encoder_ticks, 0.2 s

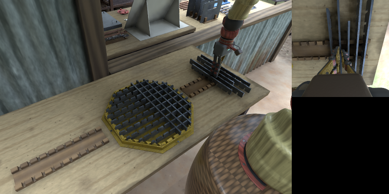R joints 37 49 16 84 0 31 -43, 545 -388 48, 0 0 -100, 10 -100 0, 6. Torso joints 382. Base. Camera 13 376 662, 61 -38 -69, -50 -86 3
2470,2602,2227,3006,2049,2402,1562,6,382,0,0,2048

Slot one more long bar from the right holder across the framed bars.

2470,2584,2225,3016,2048,2412,1563,0,382,0,0,2048
